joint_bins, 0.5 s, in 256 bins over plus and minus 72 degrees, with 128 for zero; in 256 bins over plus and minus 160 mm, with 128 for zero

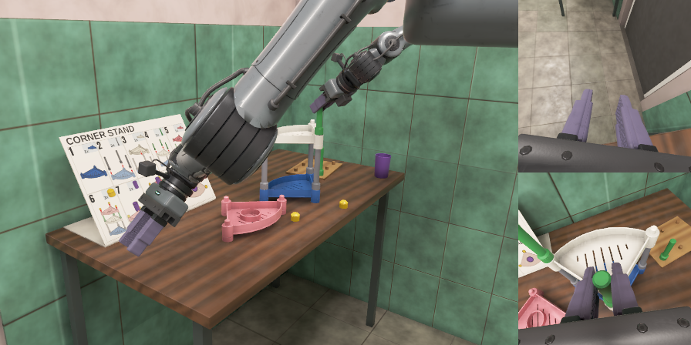R joints 81 69 -117 123 -10 -58 -67, 516 -322 1029, 77 -13 -63, -16 -99 1, 20. L joints 21 36 -51 84 -8 -95 -54, 476 379 849, 15 70 -70, 98 -21 0, 32. Torso joints 623. Base. Camera -200 796 1245, 62 -72 -31, -76 -65 1

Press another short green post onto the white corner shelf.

129 129 130 129 125 128 129 0 128 128 128 128 128 128 128 87 128 128 128 128
